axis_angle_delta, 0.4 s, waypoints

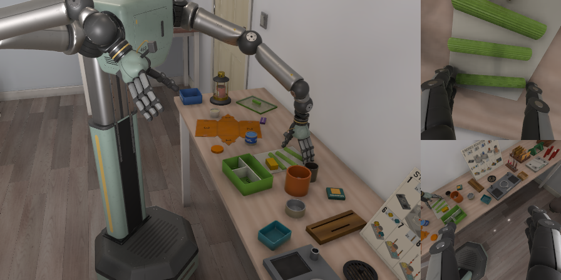R 462 -377 495, 65 20 -73, 24 -97 -5, 126, tips 0 -75 145, 23 74 147, 0 74 147, -23 74 147. L 657 302 23, 0 0 -100, -90 43 0, 126, tips 0 76 145, 23 -74 147, 0 -74 147, -23 -74 147. Base. Camera 1017 -1110 903, -42 75 -51, 87 50 1

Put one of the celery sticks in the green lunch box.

right position: 0.0 0.0 0.0; rotation: -0.58 -0.82 0.05 0.1
left position: 0.0 0.1 0.0; rotation: -0.77 -0.33 -0.55 0.7; gripper: 12.3; thumb: 0.0 -0.4 0.0; index: 0.0 0.5 0.0; middle: 0.0 0.5 0.0; ring: 0.0 0.5 0.0
base: 0.0 0.0 0.0
